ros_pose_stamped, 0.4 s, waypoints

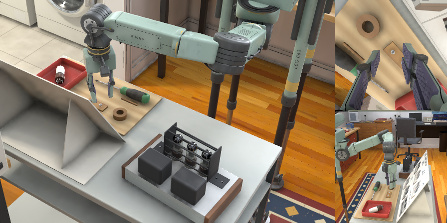R 630 -320 75, 0 2 -100, 69 -72 -1, 38. Base. Camera 1631 356 1037, -69 -32 -65, -45 89 4
pose: {position: {x: 0.6299, y: -0.3203, z: 0.0754}, orientation: {x: -0.928, y: -0.372, z: -0.004, w: 0.007}}
gripper: {position: 0.0382}
base: {forward: 0.0000, left: 0.0000, turn_left: 0.000}

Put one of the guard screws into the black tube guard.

pose: {position: {x: 0.6288, y: -0.3252, z: 0.0628}, orientation: {x: -0.920, y: -0.391, z: 0.000, w: 0.001}}
base: {forward: 0.0000, left: 0.0002, turn_left: 0.000}
